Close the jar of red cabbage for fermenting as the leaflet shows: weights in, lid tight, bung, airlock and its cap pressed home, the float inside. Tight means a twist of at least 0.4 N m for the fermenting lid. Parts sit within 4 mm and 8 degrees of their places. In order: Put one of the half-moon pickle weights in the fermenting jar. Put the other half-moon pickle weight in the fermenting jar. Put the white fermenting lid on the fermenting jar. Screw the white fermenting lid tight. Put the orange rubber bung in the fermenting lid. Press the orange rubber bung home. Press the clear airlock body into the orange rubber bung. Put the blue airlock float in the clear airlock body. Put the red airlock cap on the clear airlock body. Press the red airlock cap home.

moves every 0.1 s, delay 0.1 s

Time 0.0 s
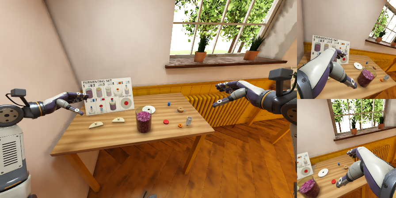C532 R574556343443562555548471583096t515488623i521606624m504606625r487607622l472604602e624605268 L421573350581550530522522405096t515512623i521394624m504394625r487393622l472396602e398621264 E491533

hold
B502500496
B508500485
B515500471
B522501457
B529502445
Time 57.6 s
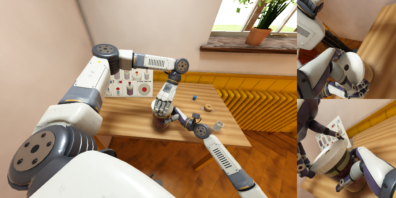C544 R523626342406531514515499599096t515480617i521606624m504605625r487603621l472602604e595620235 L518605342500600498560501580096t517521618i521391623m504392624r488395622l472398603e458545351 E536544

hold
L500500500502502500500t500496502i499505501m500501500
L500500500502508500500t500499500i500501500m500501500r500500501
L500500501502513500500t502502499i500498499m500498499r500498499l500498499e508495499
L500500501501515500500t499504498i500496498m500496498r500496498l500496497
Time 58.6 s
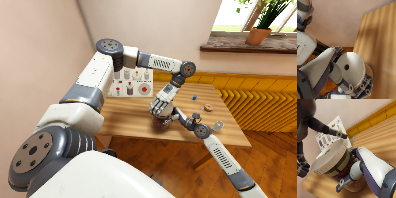C544 R523625342406531514515499599096t515479617i521607624m504606625r487603621l472602604e595620235 L519605342500600499580500559096t513531612i521376613m504377615r488380613l471382591e464540350 E536544

L501501502500462499500t502499501e480502501
L500501501499450500500
L499500500499445500500t500499501
L499500500499444500500
L499500500499443500500l499497497
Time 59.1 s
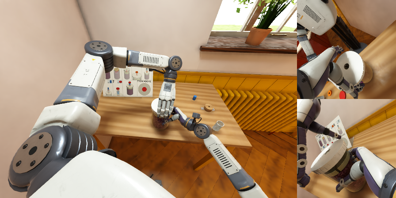C544 R523625342406531514515499599096t515479617i521607624m504606625r487603621l472602604e595620235 L519605342501600500516500599096t515531612i521376612m504376614r487375610l472382592e453542350 E536544

L499500500499444500500e449500490
L499500500500444500500
L500499500500445500500
L500500500499447499500e458496483
L500500500499450499500
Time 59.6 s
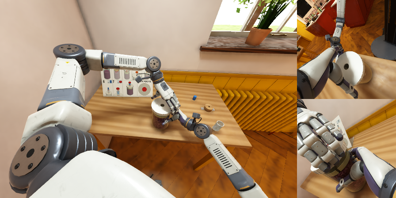C544 R524625342406531514515499599096t515479617i521607624m504606625r487603621l472602604e595620235 L520605342499600500425500567096t515530612i521376612m504376614r487375610l471380589e428543345 E536544

L500499499500455499500
L500500499500461499500
L500500499500464500500
L500500500500465500500e494501496
L501500500500465500500e496510500
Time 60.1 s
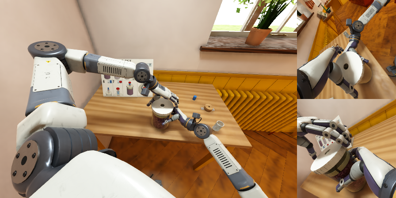C544 R524625342406531514515499599096t515479617i521607624m504606625r487603621l472602604e595620235 L520605342500600499400500497096t515530612i521376612m504376614r487375610l471380589e416539339 E536544

L501501500500465500500e501516504
L501500501500461500500
L501500502500457500500
L501500502500452500500
L501500501500448500500
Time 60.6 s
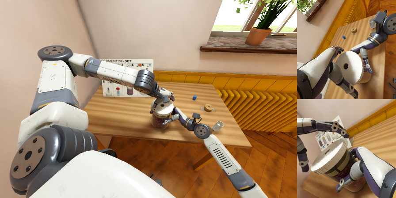C544 R524625342406531514515499599096t515479617i521607623m504606625r487603621l472602604e595620235 L520605342501600499426500433096t515530612i521376612m504376614r487375610l471380589e419543341 E536544

L501500501499445501500
L500501501499444501500e564488515
L500501502500444502500
L500501501500444502500e559486505
L500501500499444502500e554474497
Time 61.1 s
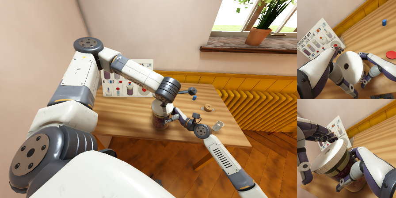C544 R523626342406531514515499599096t515480617i521607624m504606625r487603621l472602604e595620235 L520605342502600499517499401096t515530612i521376612m504376614r487375610l471380589e446539349 E536544

L499500501499445502500e549468490
L499499501499455502500e535474490
L499499501499475501500
hold
hold
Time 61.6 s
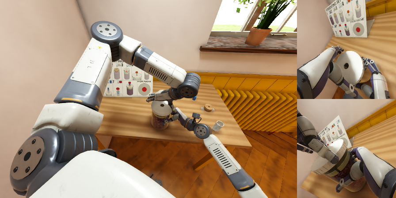C544 R523625342406531514515499599096t515479617i521607624m504606625r487603621l472602604e595620235 L520605342501600499578499437096t515530612i521376612m504376614r487375610l471380589e466528346 E536544

hold
Rt503518507i499490503m499497500 Lt500494505i500511508m500511508r500511508l501510509
Rt503524508i499487504m499495501r500498500 Lt500488508i500512509m500512509r500513509l501511510
Ri499486504 Li500513508m500513508r500513508l501512509
Rt503523507r500497500 Lt500493503i500505503m500506503r500506503l500506504
